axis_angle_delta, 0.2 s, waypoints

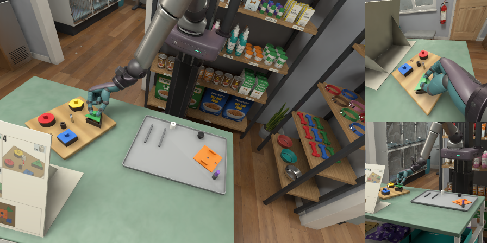R 613 -148 78, 66 13 -74, 19 -98 0, 4, tips 15 33 124, 16 57 126, 7 46 63, -10 42 56, -22 41 51. Base. Camera 997 253 633, -69 -11 -72, -36 91 21

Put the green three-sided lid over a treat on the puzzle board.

position: 0.0 0.2 -0.7; gripper: 0.0; thumb: 0.1 1.2 -0.4; index: 0.2 -1.1 -0.4; middle: 0.0 -0.1 0.1; ring: 0.0 0.0 0.0; little: 0.1 0.0 0.0
base: 0.0 0.0 0.0
